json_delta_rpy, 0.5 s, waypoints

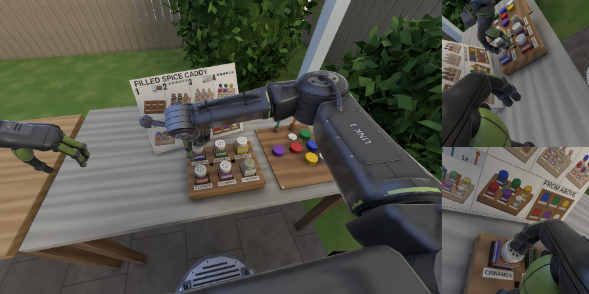R 478 8 113, -10 4 -99, 93 -34 -11, 58, tips 15 9 125, 24 83 125, 6 82 125, -10 40 66, -22 39 59. L 410 333 212, -1 0 -100, -17 99 0, 61, tips 15 -9 125, 24 -85 126, 6 -85 125, -10 -40 66, -21 -39 60. Base. Head -11 50. Camera 97 -12 573, 63 -12 -77, -19 -98 0

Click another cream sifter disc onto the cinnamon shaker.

{"right": {"position": {"x": 4.0, "y": 0.4, "z": -3.7}, "rotation": {"roll": 0.2, "pitch": -1.7, "yaw": -0.4}, "grip": 0.62, "thumb": {"thumb_x": 0.1, "thumb_y": 0.1, "thumb_z": 0.0}, "index": {"index_x": 0.5, "index_y": 1.4, "index_z": 0.5}, "middle": {"middle_x": 0.7, "middle_y": 2.5, "middle_z": 1.4}, "ring": {"ring_x": 0.0, "ring_y": 0.2, "ring_z": -0.7}, "little": {"little_x": 0.9, "little_y": -0.6, "little_z": 0.7}}, "left": {"position": {"x": -0.5, "y": 0.0, "z": -0.1}, "rotation": {"roll": 0.0, "pitch": 0.1, "yaw": 0.0}, "grip": 0.64, "thumb": {"thumb_x": 0.0, "thumb_y": 0.4, "thumb_z": 0.0}, "index": {"index_x": 0.0, "index_y": -0.1, "index_z": 0.0}, "middle": {"middle_x": -0.1, "middle_y": -0.9, "middle_z": -0.1}, "ring": {"ring_x": 0.0, "ring_y": -0.1, "ring_z": -0.5}, "little": {"little_x": 0.2, "little_y": 0.1, "little_z": 0.0}}, "head": {"pan": 0.2, "tilt": 0.0}}
